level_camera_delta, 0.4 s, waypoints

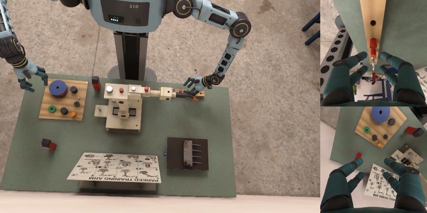R -455 972 428, 14 97 -22, 84 0 54, 45, tips 19 -31 131, 19 30 131, -19 30 131, -19 -30 131. L 303 1242 558, -58 82 2, -4 0 -100, 28, tips 18 22 131, 19 -22 131, -19 -22 131, -19 22 131. Base. Camera 1325, 10 94 33, 99 -11 0

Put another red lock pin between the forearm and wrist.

R500500500500500500501t500501499i500500500m500500500r500499500 L499527500500499500491t500495499i500505499m500505499r500495499 B500500500
